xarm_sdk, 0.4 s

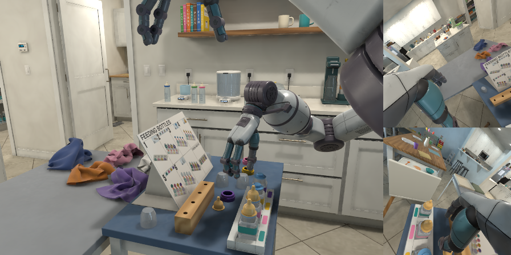R 632 -78 179, 0 1 -100, 49 87 1, 58, tips 21 19 153, 30 97 155, 6 97 154. L 715 213 568, 0 0 -100, -100 0 0, 119, tips 22 14 152, 30 -130 154, 6 -130 154. Base. Camera 529 785 535, 29 -93 -25, -96 -29 -2
right.set_servo_cartesian([631.5, -78.4, 178.9, 179.4, -0.5, 150.4])
right.set_gripper_position(414)
right.move_thumb(20.8, 18.7, 153.2)
right.move_index(29.6, 96.7, 155.0)
right.move_middle(6.0, 97.3, 154.4)
left.set_servo_cartesian([715.3, 212.5, 567.6, 180.0, 0.0, -90.0])
left.set_gripper_position(850)
left.move_thumb(21.6, 13.6, 151.9)
left.move_index(29.9, -129.7, 153.6)
left.move_middle(5.8, -130.2, 154.5)
base.move(0.0, 0.0, 0.0)

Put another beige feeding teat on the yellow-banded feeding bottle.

right.set_servo_cartesian([672.6, -105.0, 134.0, 179.8, -0.4, 173.2])
right.move_thumb(20.9, 18.8, 153.3)
right.move_index(29.6, 96.4, 155.0)
right.move_middle(5.9, 97.4, 154.4)
left.set_servo_cartesian([715.5, 213.0, 567.5, 180.0, 0.0, -89.9])
base.move(-0.2, 0.1, 0.0)
